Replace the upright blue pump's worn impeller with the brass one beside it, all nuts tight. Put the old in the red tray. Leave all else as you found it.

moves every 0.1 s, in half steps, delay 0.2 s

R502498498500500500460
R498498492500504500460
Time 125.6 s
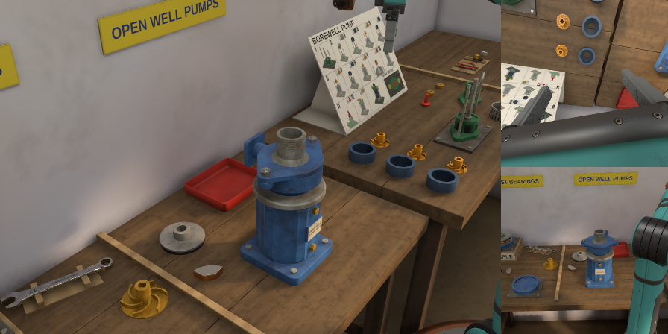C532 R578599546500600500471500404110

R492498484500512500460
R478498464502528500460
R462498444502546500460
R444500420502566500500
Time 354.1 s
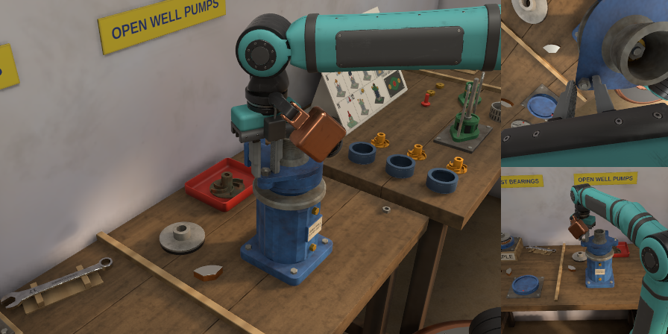C532 R502624444500600500592500539026

hold
R502498498500518500500
R502498498500558500500
R502498498500600500500
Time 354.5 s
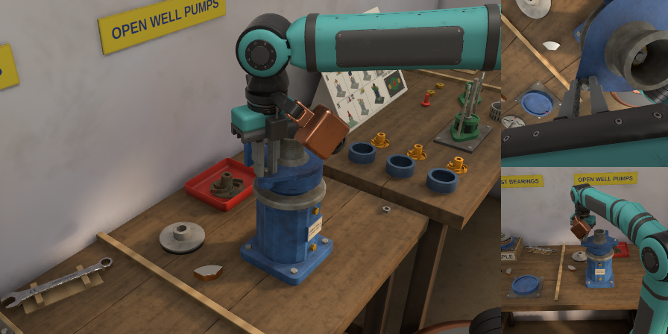C532 R502624444500600500588500547016

R502498498500624500500
R502498498500632500500
R502498500500632500500
R502498500500632500500
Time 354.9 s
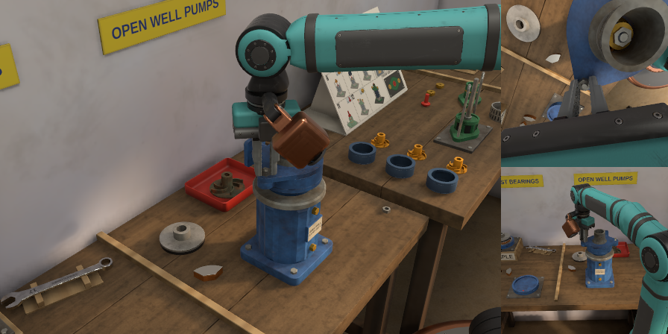C532 R502624444500600500600500501016

R502498498500634502500
R502498498500634502500
R502498498500634502500
R502498498500632502500
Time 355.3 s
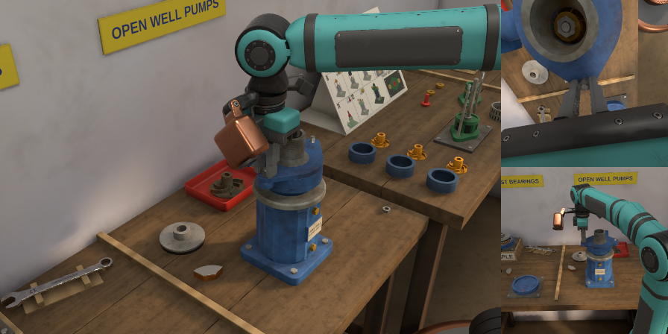C532 R502624444500600500570500429016

R502498498500634502500
R502498498500634502500
R502498498500634502500
R502498498500632500500
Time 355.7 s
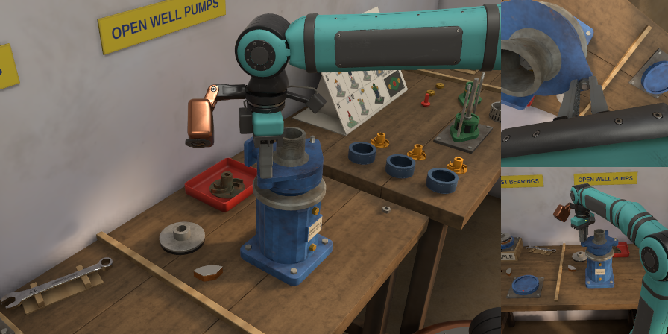C532 R502624444500600500507500400016

R502498498500632500500
R502498498500634500500
R502498498500634500500
R502498498500634500500
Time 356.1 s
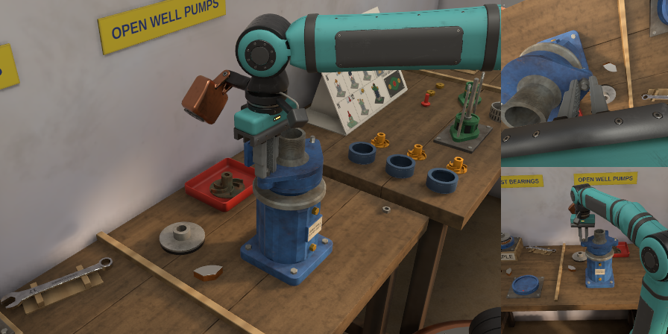C532 R502624444500600500432500426016

R502498498500632500500
R502498498500624500500
R502498498500610500500
R502498498500590500500
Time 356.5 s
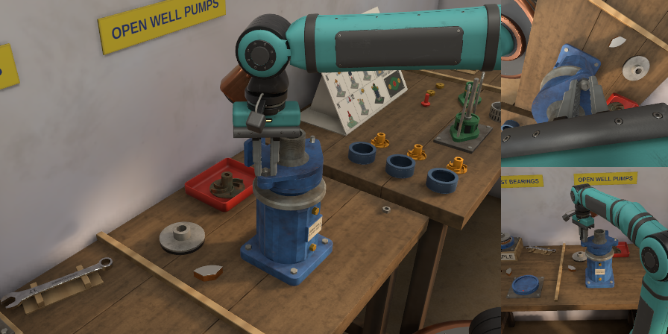C532 R502624444500600500400500508016

R502498498500572500500
R502498498500556500500
R502498498500546500500
R502496498500534500500
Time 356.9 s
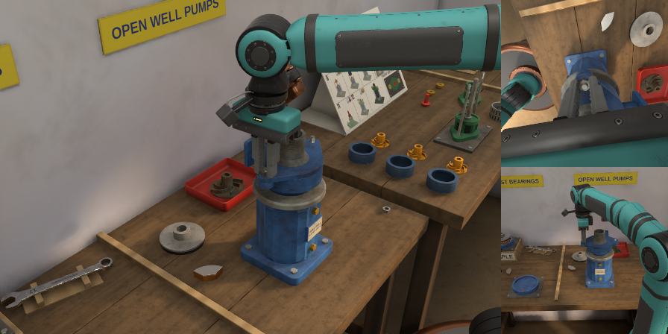C532 R502624444500600500421500562016

hold
hold
hold
hold
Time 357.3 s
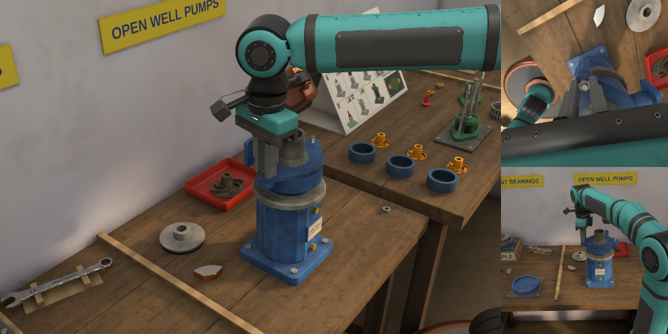C532 R502624444500600500435500576016

R502496500500504500511
hold
hold
hold
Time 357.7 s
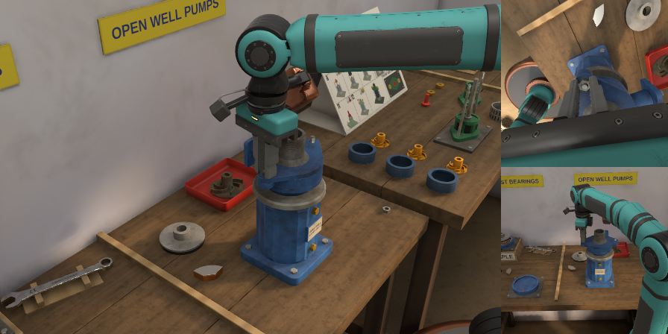C532 R502624444500600500437500577026

R502494500
R502482498
R508472498500494500500
R522468496500484500500
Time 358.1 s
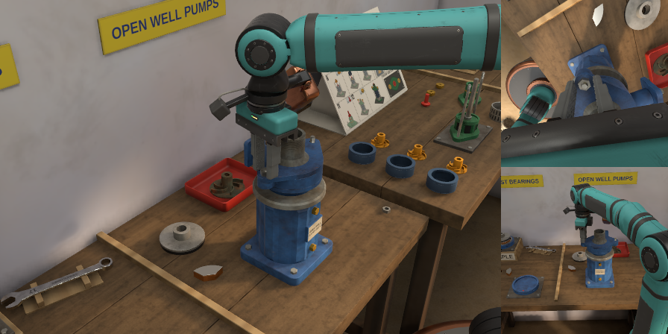C532 R502624444500600500438500578027

R546470494500464500500
R578474490500440500500
R606484493500416500500
R628496501500400500500
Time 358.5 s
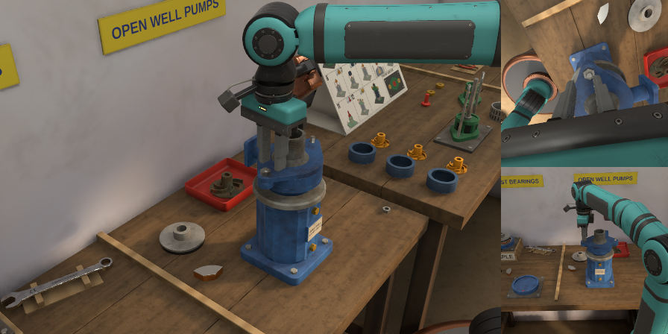C532 R506619444500600500428500569027

R636514515500394500500
R634532533500398500500
R622550551500408500500
R606566567500420500500
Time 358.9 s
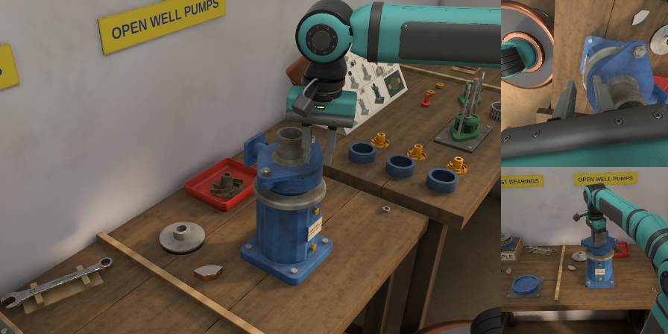C532 R528619445500600500402500518027

R592578576502430500500
R582586584502440500500
R574588588502446500500
R570592588502450500500
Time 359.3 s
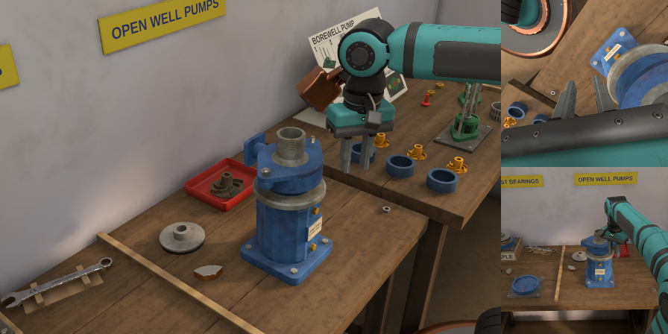C532 R544629455500600499403499475027

R570592588502450500500
R570594588502450500500
R568594590502450498500
R568596590502450498500
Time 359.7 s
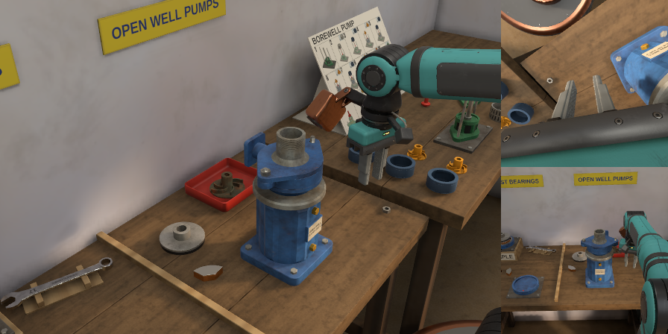C532 R558647472499600499418499442027

R564592586502454498500
R560588578502458500500
R550576566502464500500
R542566552502470500500
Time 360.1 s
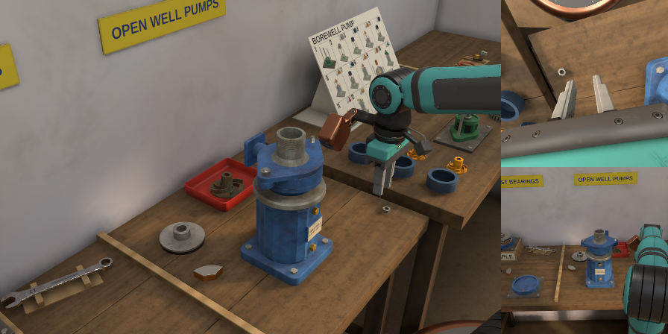C532 R568662485500600499436499423027

R528550536502480500500
R516538520
R506522508
R502510502
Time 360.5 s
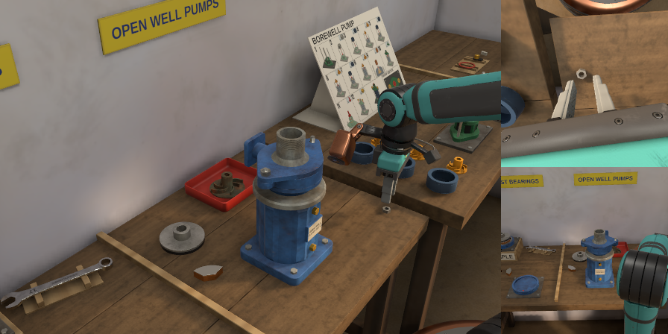C532 R575675495499600499453499412027

hold
hold
hold
R500506500
R500516500
